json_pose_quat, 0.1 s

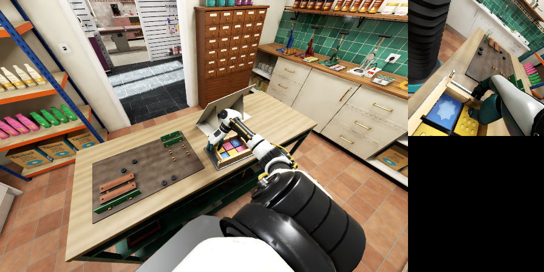R 393 -432 52, -4 0 -100, 27 96 -1, 23, tips 15 28 124, 23 66 126, 7 65 125, -10 41 59, -22 40 53. Base. Head -40 46. Camera 54 -58 693, 53 -45 -72, -64 -77 0
{"arm": {"position": [0.393, -0.432, 0.052], "rotation": [0.020, -0.136, -0.990, 0.003], "gripper": 0.023, "thumb": [0.015, 0.028, 0.124], "index": [0.023, 0.066, 0.126], "middle": [0.007, 0.065, 0.125], "ring": [-0.010, 0.041, 0.059], "little": [-0.022, 0.040, 0.053]}, "base": [0.000, 0.000, 0.000], "head": [-0.698, 0.799]}

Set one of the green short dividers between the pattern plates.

{"arm": {"position": [0.394, -0.432, 0.056], "gripper": 0.024, "thumb": [0.015, 0.027, 0.124], "middle": [0.007, 0.066, 0.125], "ring": [-0.010, 0.041, 0.064], "little": [-0.021, 0.040, 0.058]}}
